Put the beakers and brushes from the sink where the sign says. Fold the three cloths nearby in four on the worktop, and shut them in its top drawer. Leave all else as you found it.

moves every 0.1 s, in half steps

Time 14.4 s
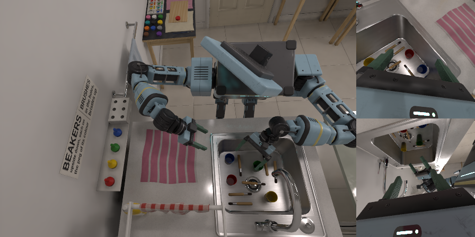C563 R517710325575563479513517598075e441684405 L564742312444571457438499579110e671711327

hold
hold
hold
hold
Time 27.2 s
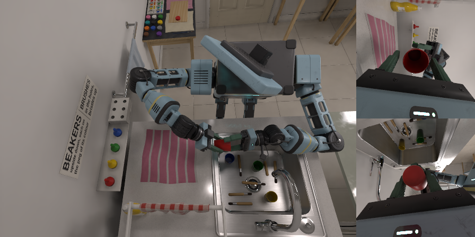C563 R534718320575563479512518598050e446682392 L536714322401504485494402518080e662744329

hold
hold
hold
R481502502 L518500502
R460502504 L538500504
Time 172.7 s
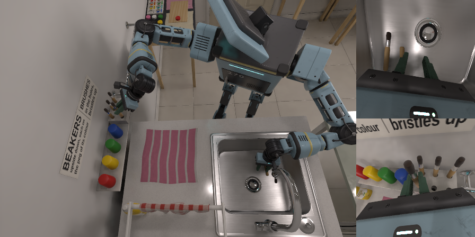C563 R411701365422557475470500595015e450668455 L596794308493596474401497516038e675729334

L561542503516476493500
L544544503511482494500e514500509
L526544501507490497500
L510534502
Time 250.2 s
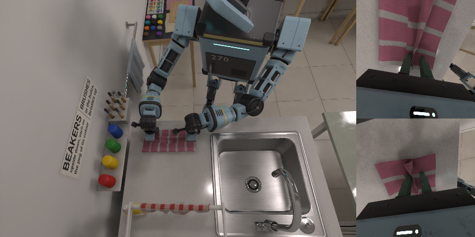C563 R443768355486599505501495600023e454731427 L496764352486599506502494600022e576724375

R501504523 L499502522500500500500
R501504523 L500502520
R499504522 L500502520
R499504522 L500502520
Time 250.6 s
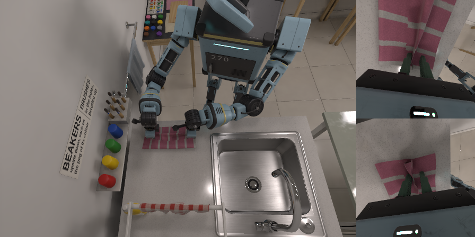C563 R444768360486599504501496600023e452733431 L496764358486599505502495600022e576726376

R499504522e486502517 L500502520
R499504514
hold
R500504502 L500502500
hold
R500502502 L500500500500500500500
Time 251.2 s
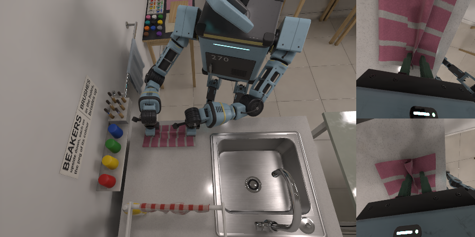C563 R443767362486599504502496600023e450733434 L496764360486599506502495600022e577727376

R502494502500500500500 L500490500498500500500
R504482501498500500500e487488503 L500478498496500501505e502490490
R506468499496496499500e478476506 L499466496494500501500e504478482
R507464497496490499505e476472505 L500464490494500501500e503470478
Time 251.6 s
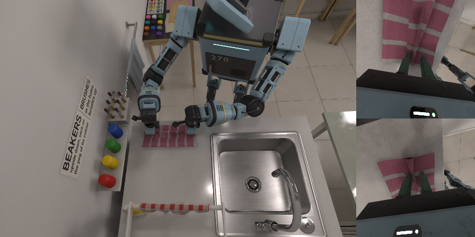C563 R444764362486599503500497600022e447731435 L496760359486599502502498600027e577725374

R505476495498480498500e477472503 L501476478e502472482
R506490493500470498500e477472503 L499492465498500500504
R504498491502464498500e475468503 L500500459
R504500493503464497500e482472500 L500502459500500500503
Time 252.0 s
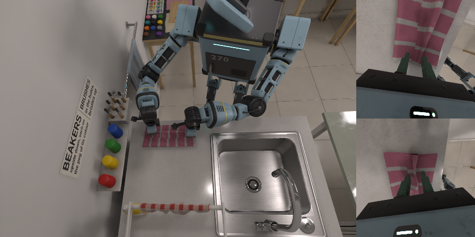C563 R445760361487599500484498599027e442724435 L496757354486599500502500600031e577720371

R504498493503464497500e490482498 L501504457
R506498491503462497500e497488497 L500506459
R506500491503462497500 L500512469
R504498491503464497500 L500514482
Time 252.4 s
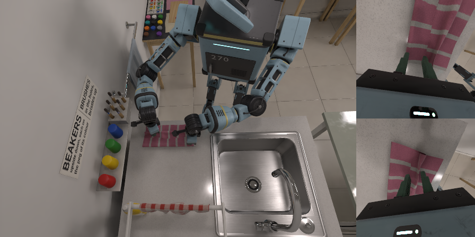C563 R446760359490599498454497589027e441721435 L497758345486599501502500600034e576717371

R504502493502464498500 L500518492
R506500491502462498505 L498514498502500500500
R504498491503462497500 L500508500
R504498491503464497500
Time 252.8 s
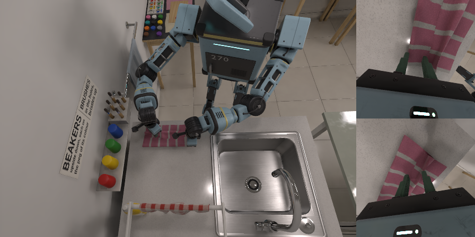C563 R447760357493600498431497572032e441720433 L496761344486599502502499600034e576717371

R504500493502464498500
R506500493502464498500
R506498491502462498500
R504498491503462497500
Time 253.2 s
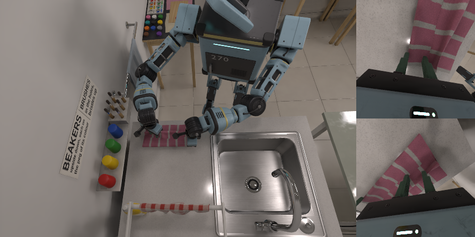C563 R449759355495600498414497550032e441718432 L497761344486599501502499600034e576717371

R504500493505464497500
R504500493502464498504
R504498491502464498500
R504498491502464498500
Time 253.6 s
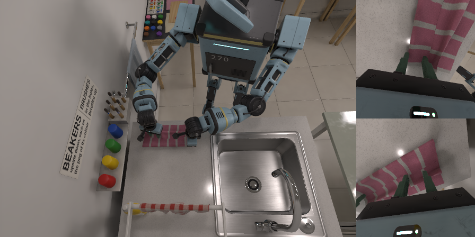C563 R449759354497600498404498528036e442717430 L497761344486599501502499600034e576717371

R506500493502462498500
R504500493504462499500
R499500494504464501500
R497502495504464501500
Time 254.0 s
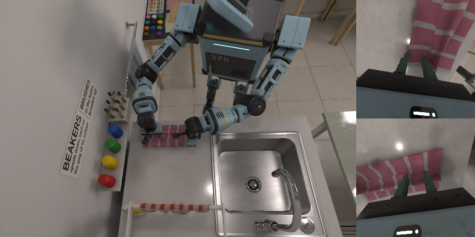C563 R450759352498600501400498497036e443715428 L497761344486599501502499600034e576717371

R495504497503464503503
R495502495503464503500
R495500495505464505500
R497502495505464505495e500484492
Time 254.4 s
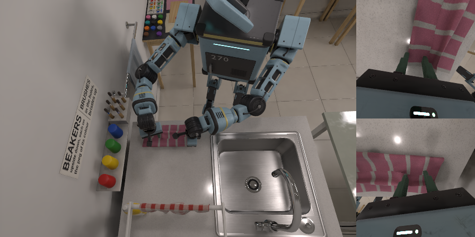C563 R449760351496600502404497473039e443713426 L497761344486599501502499600034e576717371

R495502495505464503500
R493502496503464503500
R495502495503462505500
R495502495505464505500
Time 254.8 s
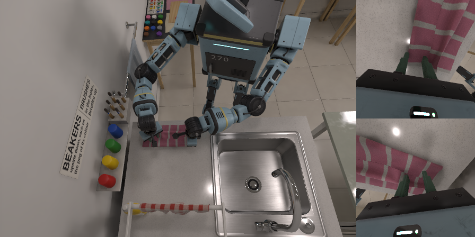C563 R448760350492600504417495444034e443711424 L497761344486599501502499600034e576717371

R495502495505464505500
R495502497503464503500 L500500500
R495502497503464503500
R493502494505464505500
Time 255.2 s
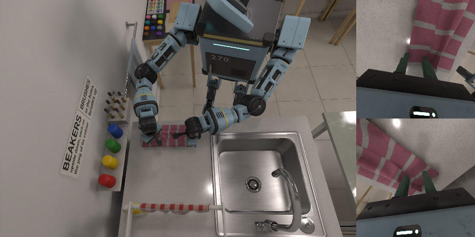C563 R447761349488599504435496424034e444710423 L497761344486599501502499600034e576717371

R495502493505462505500
R495502493503462503500
R495502495503464503500
R495502497505464505500
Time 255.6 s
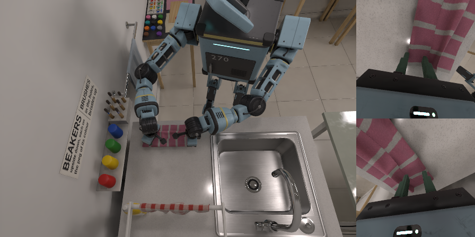C563 R446761348484599503459497409034e444708423 L497761344486599501502499600034e576717371

R495502495505464505500
R495502493503464503500
R495502495503464503500
R493504496503466503500
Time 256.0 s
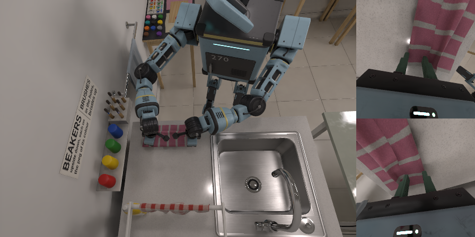C563 R445761346481598502483499402034e444708422 L497761344486599501502499600034e576717371

R493508496503476503500
R493514496502486502500
R494516499
R496514501500498500500
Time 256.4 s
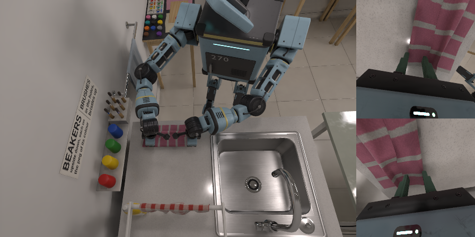C563 R443763346479598501499500400034e444708422 L497761344486599501502499600034e576717371

R498508500
hold
hold
hold
R499508506 L499508504
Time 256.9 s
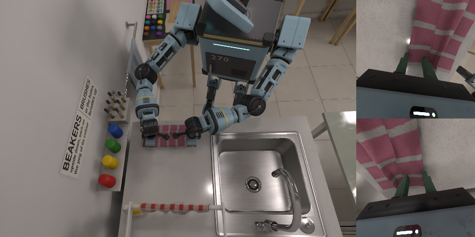C563 R443765346479598500499500400034e444709422 L497761344486599501502499600034e576717371

R500514510 L500514508
R500514508 L501516506
R500510502 L500510502
R500508500 L500510500
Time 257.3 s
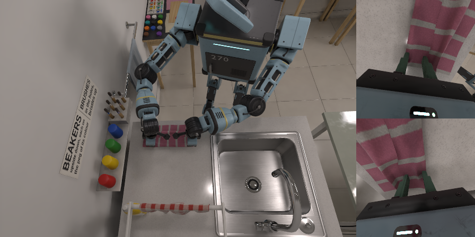C563 R443767347479598500499500400034e444710424 L497764345486599501502499600034e576719372

R500510500 L500510500
hold
hold
hold
